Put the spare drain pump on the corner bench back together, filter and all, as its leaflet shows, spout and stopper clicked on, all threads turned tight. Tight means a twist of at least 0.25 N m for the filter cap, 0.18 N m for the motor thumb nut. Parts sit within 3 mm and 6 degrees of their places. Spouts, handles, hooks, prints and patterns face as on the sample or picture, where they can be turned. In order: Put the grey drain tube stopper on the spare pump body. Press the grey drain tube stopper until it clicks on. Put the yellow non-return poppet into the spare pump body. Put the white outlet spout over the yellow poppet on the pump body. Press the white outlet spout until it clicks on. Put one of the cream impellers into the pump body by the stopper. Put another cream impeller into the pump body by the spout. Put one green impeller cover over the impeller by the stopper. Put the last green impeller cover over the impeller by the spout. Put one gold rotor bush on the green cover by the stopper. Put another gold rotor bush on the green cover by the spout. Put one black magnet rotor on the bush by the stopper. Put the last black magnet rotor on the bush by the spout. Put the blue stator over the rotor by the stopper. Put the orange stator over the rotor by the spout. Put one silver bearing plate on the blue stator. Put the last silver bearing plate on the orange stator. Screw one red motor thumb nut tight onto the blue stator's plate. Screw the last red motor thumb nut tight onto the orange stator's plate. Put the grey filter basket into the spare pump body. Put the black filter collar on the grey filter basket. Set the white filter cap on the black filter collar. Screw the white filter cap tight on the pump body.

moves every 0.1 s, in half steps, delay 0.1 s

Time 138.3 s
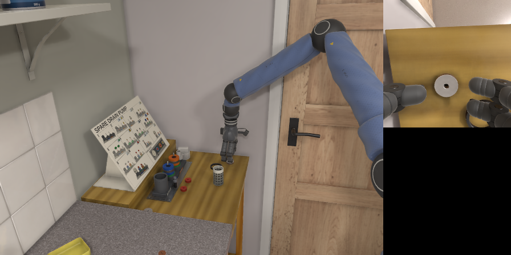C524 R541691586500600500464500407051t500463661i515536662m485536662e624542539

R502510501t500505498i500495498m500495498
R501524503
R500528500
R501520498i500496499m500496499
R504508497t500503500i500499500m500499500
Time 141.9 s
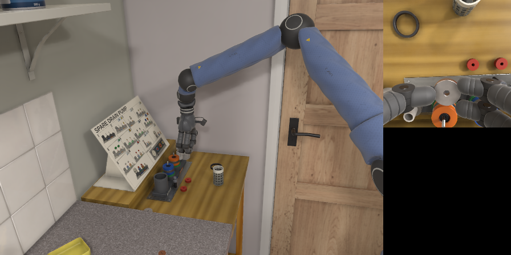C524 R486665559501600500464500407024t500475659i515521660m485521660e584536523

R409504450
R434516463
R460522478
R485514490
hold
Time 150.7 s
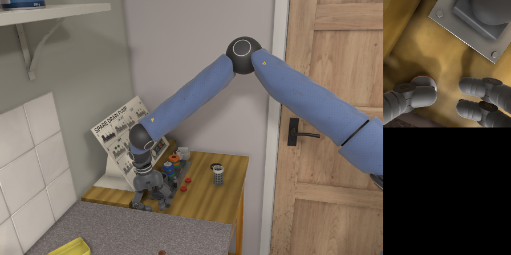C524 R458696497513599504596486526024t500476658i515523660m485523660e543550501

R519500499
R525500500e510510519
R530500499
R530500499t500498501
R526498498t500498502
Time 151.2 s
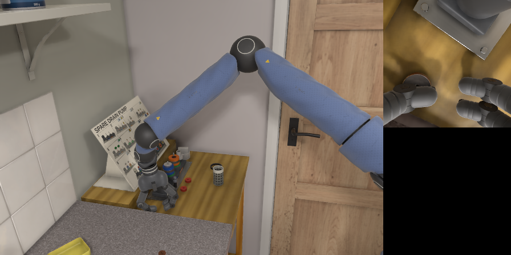C524 R464696497513599504596487526024t500476658i515523660m485523660e548549506

R517490498
R508482498
R504482497
Rt500501499
hold
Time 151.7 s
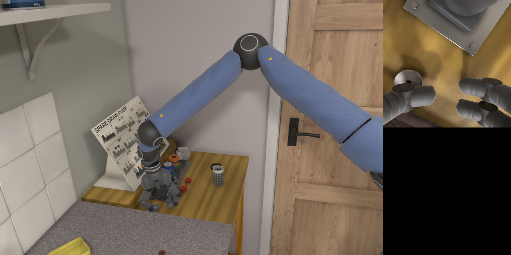C524 R466694497513599504596486526026t500475659i515523660m485523660e550548506

R501496498
R501494498500502500500t500496500i500504500m500504500
R497484498501504503500t500494500i500506500m500506500
R490474497499504506500
R479474493497508514500
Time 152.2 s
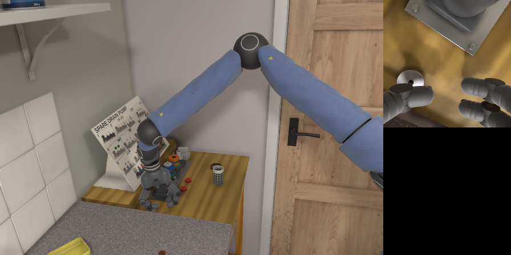C524 R464691497512599503596488524035t500470659i515528660m485527660e551547507

R468484491497514519500
R472496493497512517500
R482506495499508511500
R491504495499504506500
hold
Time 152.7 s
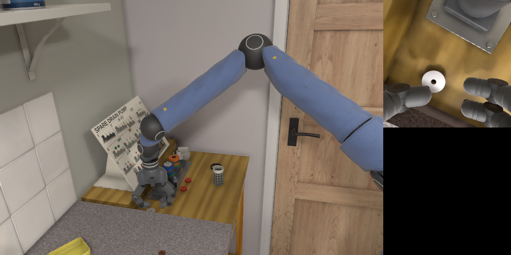C524 R458691495500600500599500516037t500469659i515529660m485529660e554549512

hold
hold
hold
hold
R503488499499502497500t500506500i500495500m500495500
R507480499501502494500
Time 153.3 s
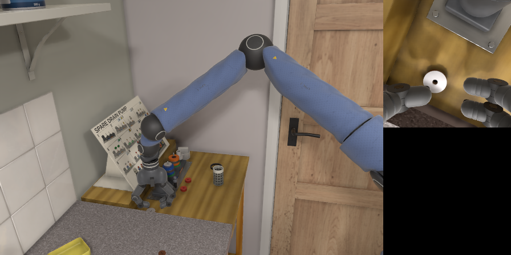C524 R458691495500600500599500515037t500469659i515529660m485529660e555549512

R513486501502504488500i500495500m500495500
R516498500502506480500t500502499i500499499m500499499
R512508502503506483500t500508496i500494497m500494497
R509514500501502489500t500499500i500498500m500498500
R507508499501500494500t500504498i500493498m500494498
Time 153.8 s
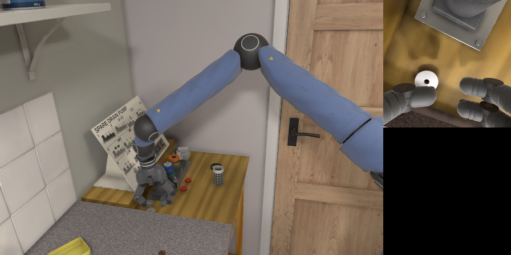C524 R461691496512599501599488511021t500478657i515522658m485522658e548549505

Rt500497502i500502502m500502502
hold
Rt500497502
hold
R501506498
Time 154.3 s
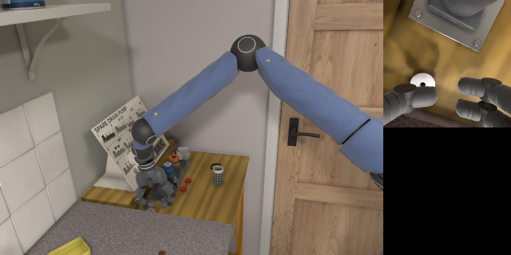C524 R461692496514599502598486511025t500476658i515523660m485523660e547549504

R501514498499502502500
R503516499
R503514499
R504510497
R504504497
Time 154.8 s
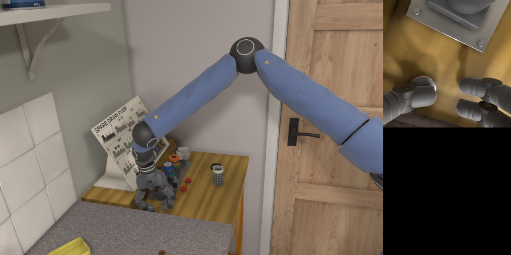C524 R461696496514599501599486511025t500476658i515523660m485523660e546551505

R513502498
R522502498
R528500499
R526498498
R517490498t500499502
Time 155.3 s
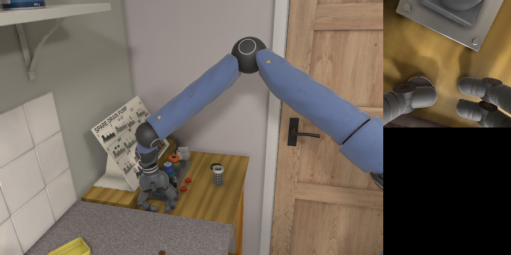C524 R465696496513599501599487511024t500476658i515523660m485523660e549550508

R508482498
R504482497
hold
Rt500500499
hold
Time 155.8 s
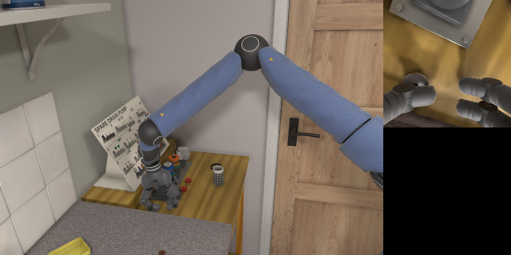C524 R466694496513599501599487511025t500475659i515523660m485523660e550549508

R500494500t500497499i500504500m500504500
R497478498501498503500t500494500i500506500m500506500
R490464497501494507500
R472466496498486515500
R458484497497480521500e510512519
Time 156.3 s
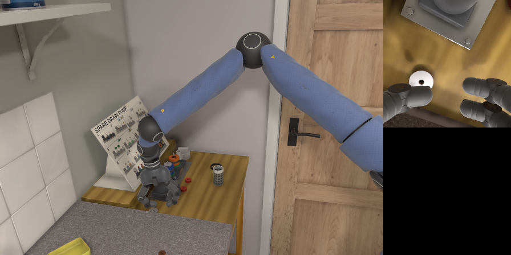C524 R463689496508600501598492516036t500470659i515528660m485528660e553546509

R458504497497482519500m500501500e504524521
R471516498497486514500
R486512497
R497500496500498504500
hold
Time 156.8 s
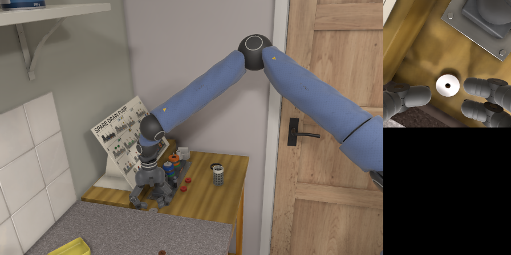C524 R455691495498600500597502526037t500469659i515529660m485529660e554549512

hold
R504510500
R504524500499500502500
R503528499
R504522497
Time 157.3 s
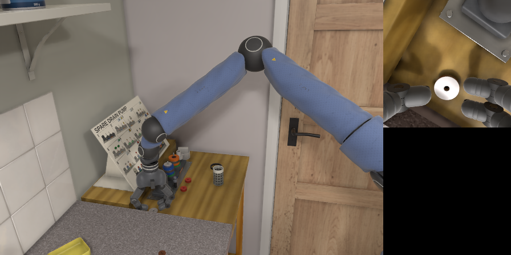C524 R456696496497600499597503526037t500469659i515529660m485529660e554552513

R502510497
hold
hold
hold
R503496499t500505500i500496500m500496500
Rt500508500i500493500m500493500
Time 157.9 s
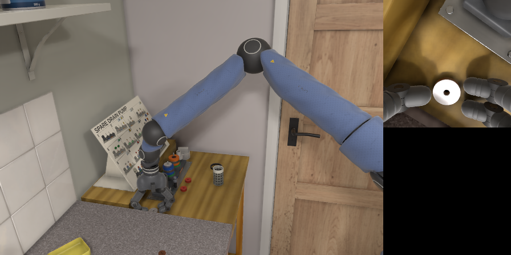C524 R456697495497600499597503526036t500470659i515528660m485529660e553553513

Rt500502499i500498499m500498499
Rt500501500i500497500m500497500
Rt500502500i500495500m500495500
Rt500503500i500495500m500495500
Rt500504500i500495500m500495500
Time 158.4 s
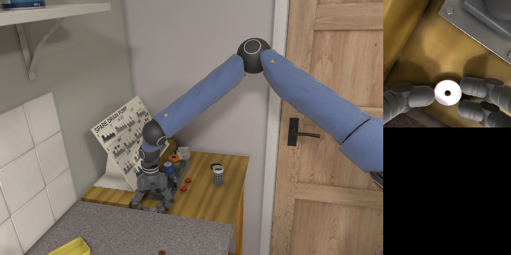C524 R456697495497600499597503526025t500475659i515522660m485522660e553553513

Rt500500499i500499499m500500499
Rt500502499i500498499m500498499
Rt500504497i500497498m500497498
R503492499
R502474501t500506497i500495498m500495498
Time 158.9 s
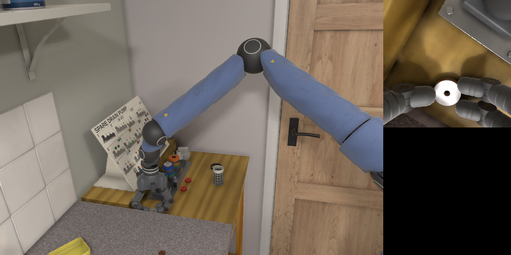C524 R456697496497600499597503526024t500475659i515521660m485522660e554552513

R504450505
R508422518t500505498
R512404536
R515406559
R518416574
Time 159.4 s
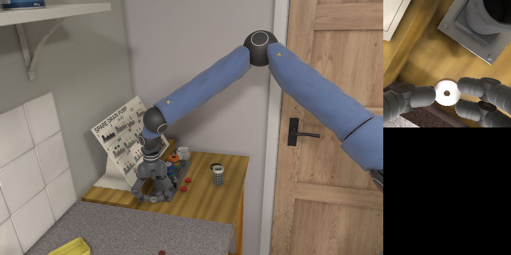C524 R457680501496600499597504526024t500475659i515521660m485521660e563544515

R522432588
R525444596e530494516
R526456601e524500518
R527464604e519502515
R526472606503500499500e512506511
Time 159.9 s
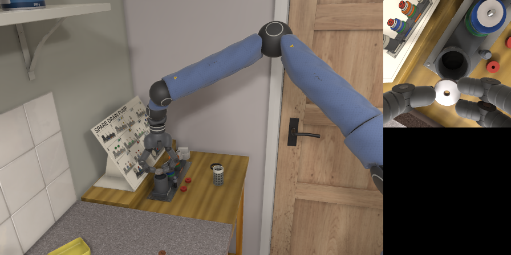C524 R463665526496600498597504526024t500475659i515521660m485521660e574540520

R527480609
R528488610
R529498608
R527508604
R526516597
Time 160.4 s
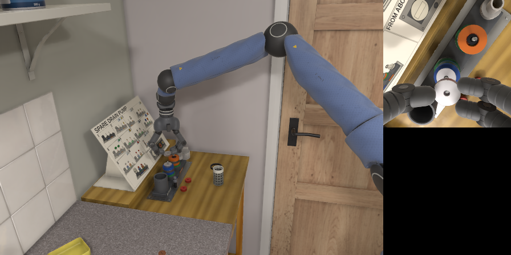C524 R470664558497600498597504526024t500475659i515521660m485521660e577543524

R520524571
R513528542
R506516515
R503502502
hold
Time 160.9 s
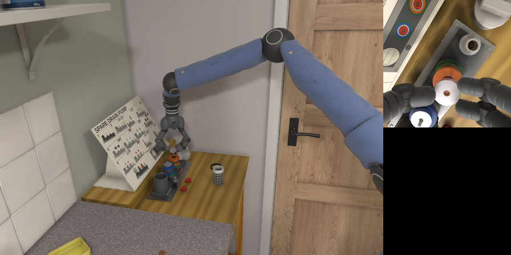C524 R473669569497600499597503526024t500475659i515521660m485521660e576547526

hold
R501504498
R501512498
R503516499
R504516497
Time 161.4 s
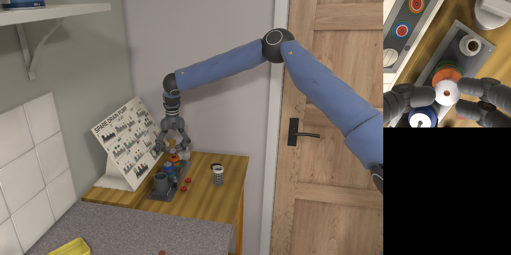C524 R473671569497600499597503526024t500475659i515521660m485521660e576548526

R504520497
R502524497
R501516498
hold
hold
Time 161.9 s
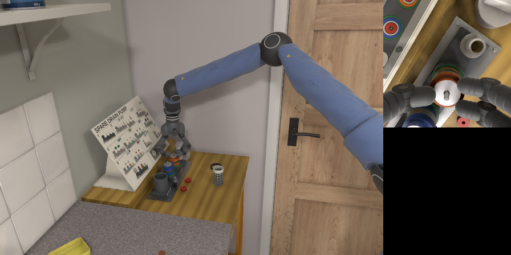C524 R473677569497600499597503526024t500475659i515521660m485521660e575550528

Rt500504498i500497499m500497499
Rt500501500i500499500m500499500
Rt500499500i500501500m500501500
Rt500497500i500502500m500502500
R504496497t500496500i500504500m500504500
Ri500506500m500506500
hold
Rm500503500
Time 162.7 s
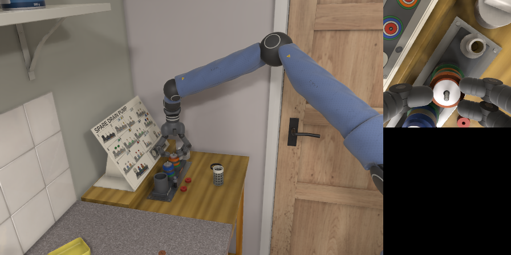C524 R473677569497600499597503526032t500471659i515525660m485526660e575550528

hold
hold
R502492497
R505480491500508500500
R507466483501518498500
R510454469501534498500e510500506
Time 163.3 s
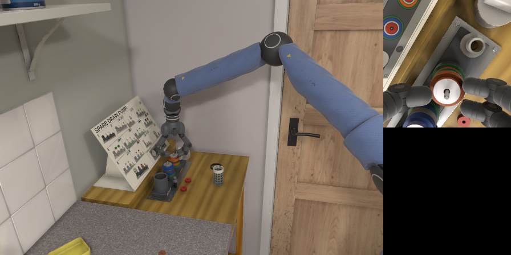C524 R473675568497600499598503522035t500471659i515528660m485527660e577549527

R515450453500550500500e521500512
R518454446500562500500e524500514
R521462441499568497500
R519472437499570497500
R519480437499570497500
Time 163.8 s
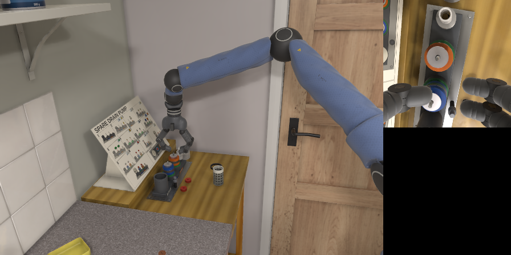C524 R477664556498600501596503471035t500471659i515528660m485528660e586548531

R521490438497570498500
R521500438497570498500
R521514438497570498500e502510505
R520530440498570499500e497512505
R518552443498564499500
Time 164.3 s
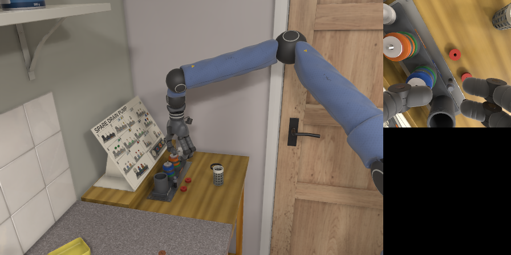C524 R482666538499600502554502416035t500471659i515528660m485528660e590550535

R517576452498556499500
R512590466497542501500
R510590478497526501500
R507570488497512501500
R504546493
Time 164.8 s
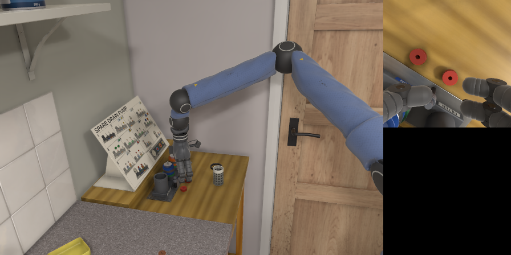C524 R484686531500600501524501403035t500471659i515528660m485528660e587563540

R504522497
hold
hold
hold
R500512500
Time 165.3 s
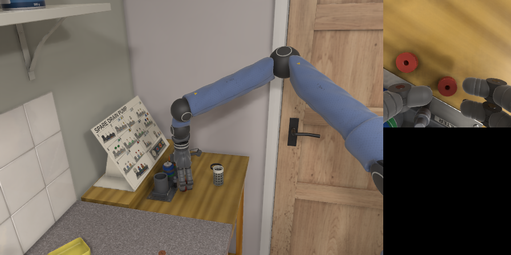C524 R485691530500600500523500403035t500471659i515528660m485528660e587565541

R500526500500502500500
R500530500
R501522498
R504510497
R504500497
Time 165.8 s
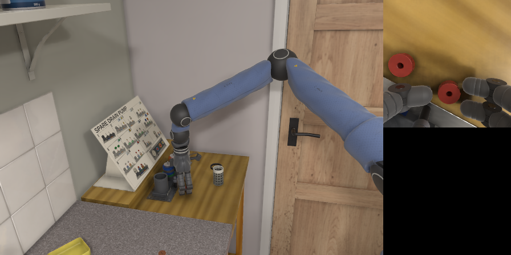C524 R484698531500600500522500403035t500471659i515528660m485528660e585568541

hold
hold
Rt500506500i500495500m500496500
Rt500512500i500488500m500488500
Rt500503499i500498499m500498499
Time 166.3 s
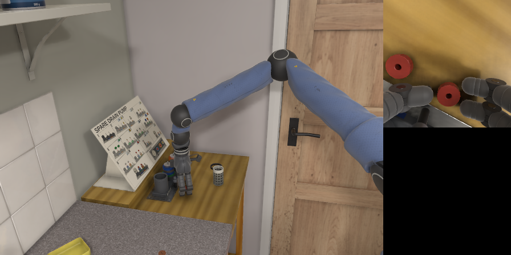C524 R484698531500600500522500403026t500475659i515524661m485524660e585568541

Rt500501500i500497500m500498500
Rt500496500i500499500m500498500
Rt500500499i500496499m500496499
Rt500502498i500495498m500495498
Rt500506500i500495500m500495500
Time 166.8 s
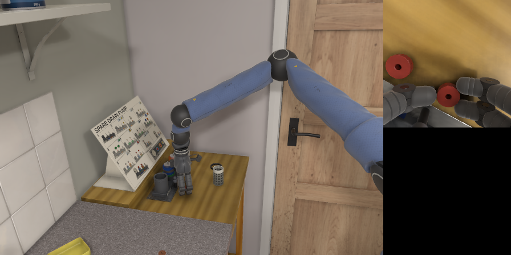C524 R484698531500600500522500403020t500477658i515518659m485519659e585568541

Rt500500501i500500501m500500501
Rt500501500i500500501
Rt500502498i500498498m500499498
Rt500505497i500497498m500497498
R501494498t500504498
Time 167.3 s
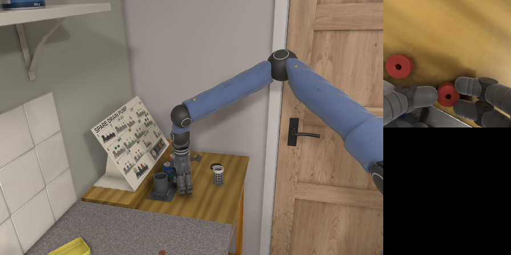C524 R484698531500600500522500403018t500478658i515518660m485518659e585568541

R501478498t500505499i500496499m500496499
R503456499500498500500
R500428500500494500500
R496408503500490500500t500504498
R492400510502478501500
